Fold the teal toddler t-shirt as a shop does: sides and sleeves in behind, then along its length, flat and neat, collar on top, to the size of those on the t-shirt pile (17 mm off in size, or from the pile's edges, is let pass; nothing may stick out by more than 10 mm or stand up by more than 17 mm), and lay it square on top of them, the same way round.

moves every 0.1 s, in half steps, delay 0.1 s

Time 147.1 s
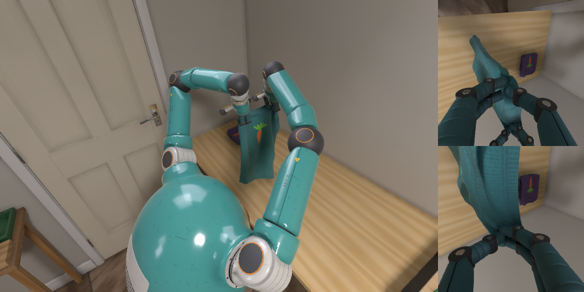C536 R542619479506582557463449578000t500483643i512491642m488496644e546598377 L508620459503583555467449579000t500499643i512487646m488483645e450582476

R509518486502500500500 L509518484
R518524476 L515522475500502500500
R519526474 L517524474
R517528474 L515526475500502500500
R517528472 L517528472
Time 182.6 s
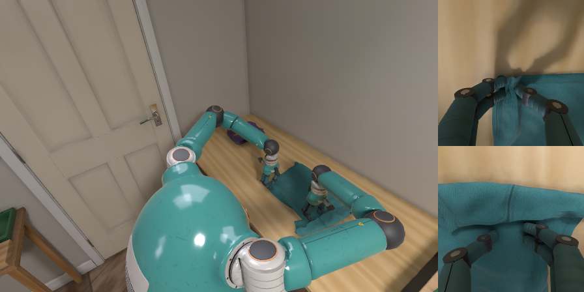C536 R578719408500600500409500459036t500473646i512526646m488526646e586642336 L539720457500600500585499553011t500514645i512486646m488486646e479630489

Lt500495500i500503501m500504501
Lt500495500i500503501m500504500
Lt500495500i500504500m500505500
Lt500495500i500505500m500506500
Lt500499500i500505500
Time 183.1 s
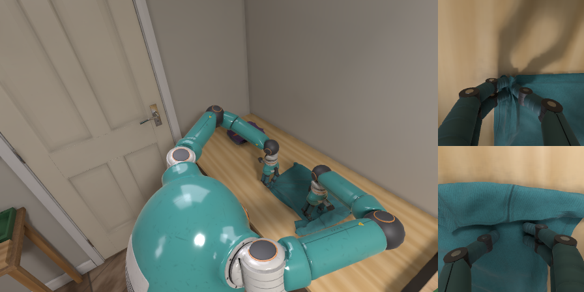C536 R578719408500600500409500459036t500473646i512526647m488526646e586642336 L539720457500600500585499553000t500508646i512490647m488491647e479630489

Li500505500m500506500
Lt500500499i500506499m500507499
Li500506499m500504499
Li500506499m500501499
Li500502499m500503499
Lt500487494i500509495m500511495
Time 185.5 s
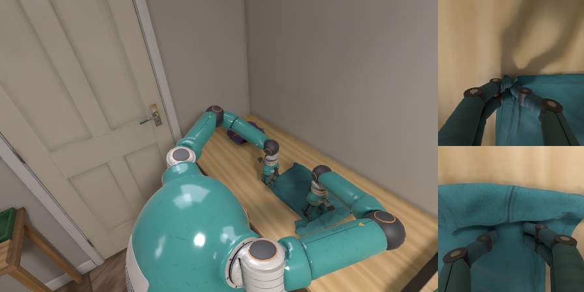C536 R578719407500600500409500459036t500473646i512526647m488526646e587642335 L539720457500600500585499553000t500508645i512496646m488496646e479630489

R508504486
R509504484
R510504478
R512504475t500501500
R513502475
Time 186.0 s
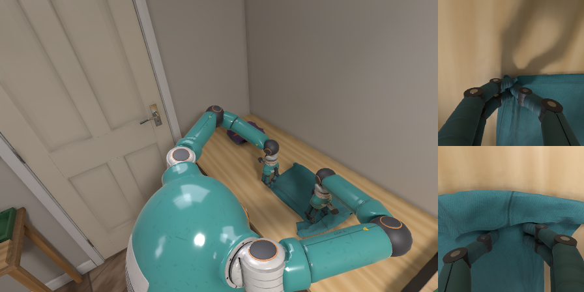C536 R580719402500600500409500459036t500473646i512526647m488526646e588642330 L539720457500600500585499553000t500508645i512496646m488496646e479630489

R513504473
R512504475m500500501
R512502475
R512502475t500499500
R513504475
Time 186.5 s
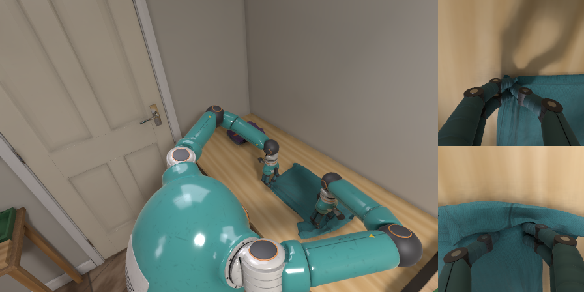C536 R583719396500600500409500459035t500473645i512526647m488526647e589641324 L539720457500600500585499553000t500508645i512496646m488496646e479630489

R513504475
R513504475
R512504475
R512504475m500501500e500490480
R512504475
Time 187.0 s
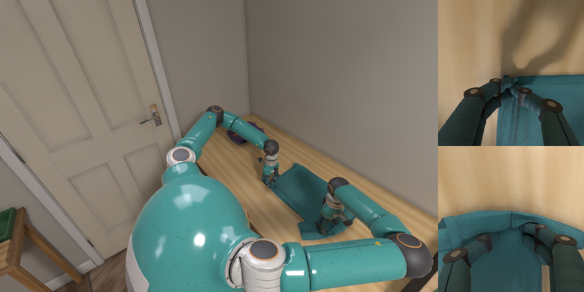C536 R586719390500600501409500459036t500473646i512526647m488526647e589641319 L539720457500600500585499553000t500508645i512496646m488496646e479630489

R513504475
R512504475
R513502475m500501500
R513502475
R512504475
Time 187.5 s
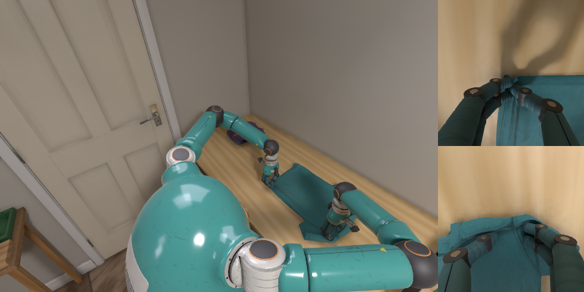C536 R590719383500600500409500459036t500473645i512526647m488526647e589639312 L539720457500600500585499553000t500508645i512496646m488496646e479630489

R512504477
R513502475
R513502475
R509496482
R508490488
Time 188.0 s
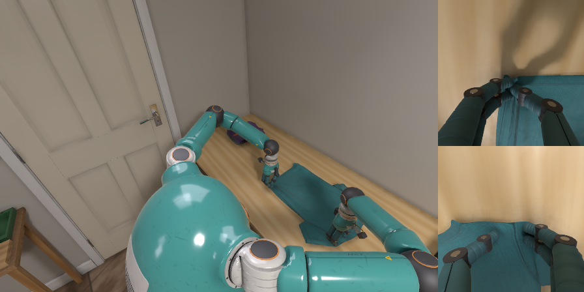C536 R592718377500600500409500459037t500473645i512526647m488526647e589638306 L539720457500600500585499553000t500508645i512496646m488496646e479630489

R507486493
R505484493
R503490495m500499500
hold
hold
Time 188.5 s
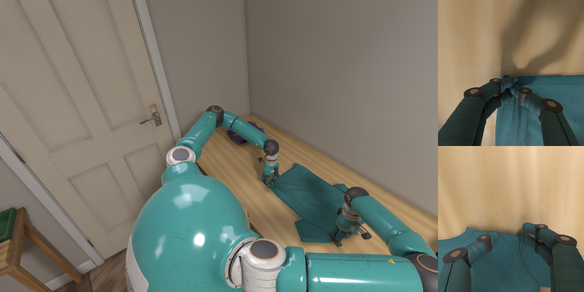C536 R593715375500600500409500459036t500473645i512526647m488526647e588636304 L539720457500600500585499553000t500508645i512496646m488496646e479630489

R494494503500504500500t500498500i500502500m500502500
R487488505500506500500
R479482508500510500500
R474480511500512500500
R470484512500514502500
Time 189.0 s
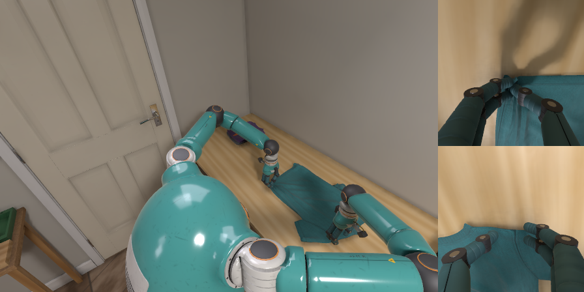C536 R589712376501600500406501465040t500471646i512528647m488528647e589635304 L539720457500600500585500553000t500508645i512496646m488496646e479630489

R466490513500514502500
R458494516498516500500
R453498521498516500500e503496526
R451500522500516500500e503496526
R453500521500516500500
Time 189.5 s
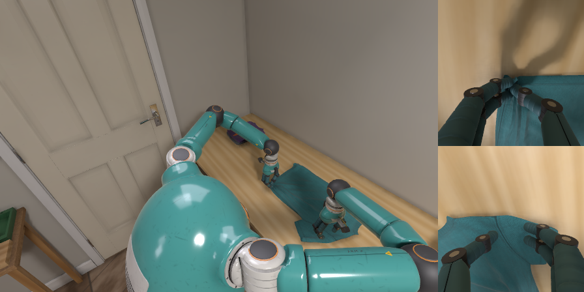C536 R579710380500600500402500478040t500471646i512528647m488528647e589634308 L539720457500600500585500553000t500508645i512496646m488496646e479630489

R457502519500514500500
R465502517500512502500
R472506512500512502500
R479510506500510500500
R486518503500508500500
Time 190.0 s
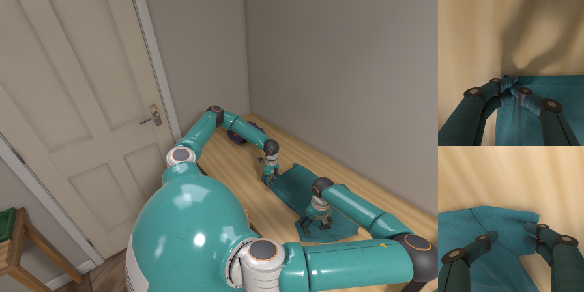C536 R568711385500600500400500491040t500471646i512528647m488528647e589636315 L539720457500600500585500553000t500508645i512496646m488496646e479630489

R492522502500506500500
R496516501
hold
hold
hold
R504508497
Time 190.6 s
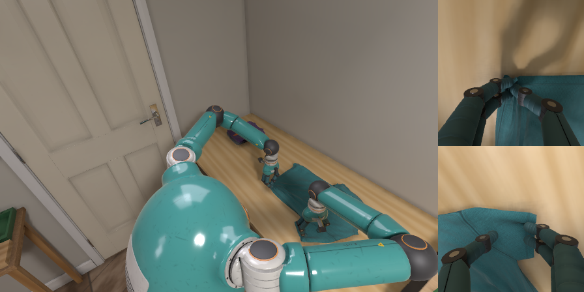C536 R567715385500600500400500494040t500471646i512528647m488528647e589638316 L539720457500600500585499553000t500508645i512496646m488496646e479630489

R505518493
R503518495
R500512498
R500510500
R500510500
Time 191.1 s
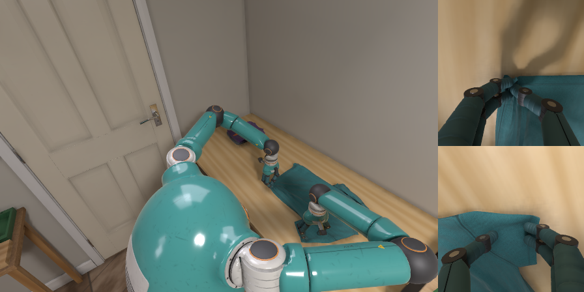C536 R567718384500600500400500494040t500471646i512528647m488528647e589640315 L539720457500600500585500553000t500508645i512496646m488496646e479630489

R500508502
R500508502
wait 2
Rt500505500i500495500m500495500
hold
Rt500505500
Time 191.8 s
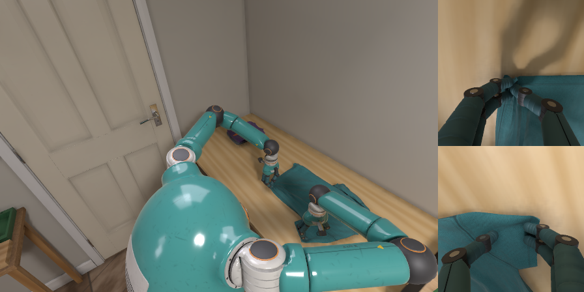C536 R567719384500600500400500494037t500472645i512527646m488526646e589640316 L539720457500600500585499553000t500508645i512496646m488496646e479630489

Rt500505500i500496500m500496500
Rt500505500i500496500m500496500
Rt500505500i500496500m500496500
Rt500505500i500496500m500496500
Rt500505500i500496501m500496501
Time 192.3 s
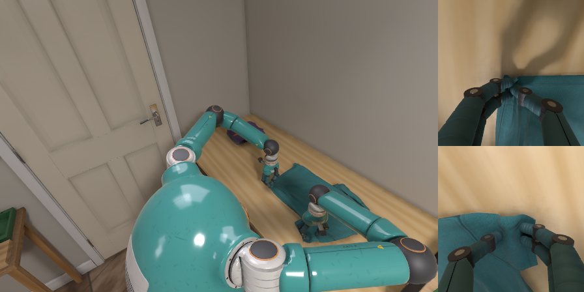C536 R567719384500600500400500494025t500479645i512521646m488520646e589640316 L539720457500600500585499553000t500508645i512496646m488496646e479630489

Rt500505500m500496501
Rt500505500i500496500m500496500
Rt500505500i500495500m500495500
Rt500505500m500495500
Rt500505500i500496500
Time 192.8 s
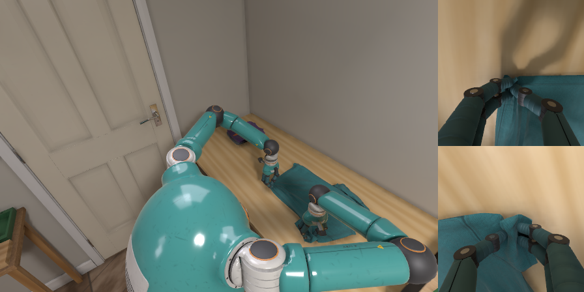C536 R567719384500600500400500494011t500487645i512515646m488514646e589640316 L539720457500600500585499553000t500508645i512496646m488496646e479630489

Rt500505500i500496500m500496500
Rt500505500i500496500m500496500
Rt500505500m500496500
Rt500505500i500496500m500496500
Rt500505500m500496501
Rt500500499i500496500m500495500
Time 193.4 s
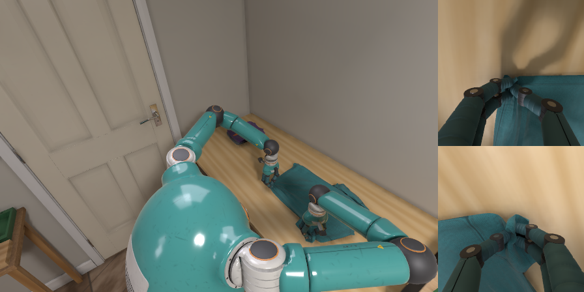C536 R568719384501600500400501494002t500492646i512511646m488510647e589640316 L539720457500600500585499553000t500508645i512496646m488496646e479630489

Rt500500499i500495500m500494500
Ri500494500m500499499
hold
L498508502
Rt500512494i500492496m500490496
Rt500523487i500484491m500481491
Rt500530481i500477487m500475487
hold
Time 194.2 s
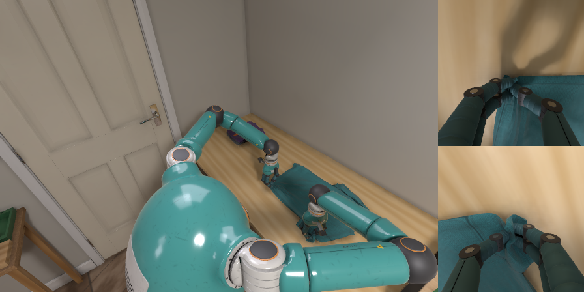C536 R567719384500600500400500494000t500491646i512508646m488507646e589640316 L539720457500600500585499553000t500508645i512496646m488496646e479630489

hold
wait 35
R504496499500496500500 L498498502500500500500
R506484501500494498500 L500488502
R507472505502492498500i500479489 L504478501502500498500
R509464504503490495500 L505470503503500495500
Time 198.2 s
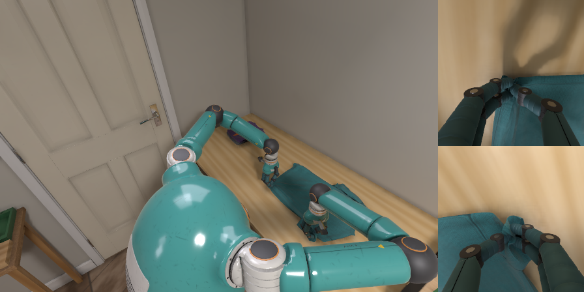C536 R568717384501600500400501491000t500493645i512506645m488506646e589640316 L539718457501600500585499553000t500507645i512496646m488496646e478630489

R509460504503490495500 L505466503503500495500
R511458506501490496500e500468498 L507464503503500495500
R514454508501488496500 L509462504503500495500
R516450509503486493500 L509458506503500493500
R518448509503486493500 L512456508505500493500
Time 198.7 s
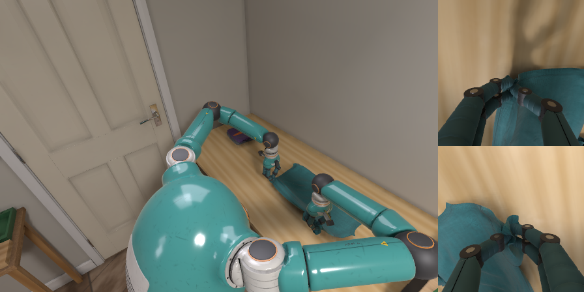C536 R572705386506600503402506480000t500493645i512506645m488506646e589632314 L541708458506600504584493553000t500507645i512496646m488496646e476625490

R518448511502488491500 L514456509506500491500
R523444512504490489500 L518452509506500491500
R525442513506490489500 L519452513506500491500
R527442515504490489500 L521450514506500491500e493472497
R530440519504490487500 L523448514506500489500
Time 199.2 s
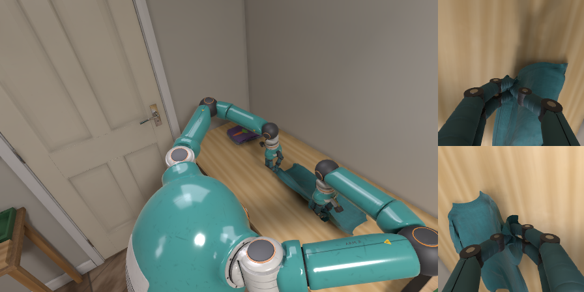C536 R579687390515598509406517469000t500493645i512506645m488506646e588623313 L546693462515598510583482552000t500507645i512496646m488496646e473618489

R532438520505490485500 L525446515506500489500
R532438520505490485500e494468499 L526448517508500488500
R534436520506490487500e493468497 L528446517508500488500
R536436519506490487500e494472499 L528444517506500489500
R537438521505490485500e492476502 L526446517506500491500
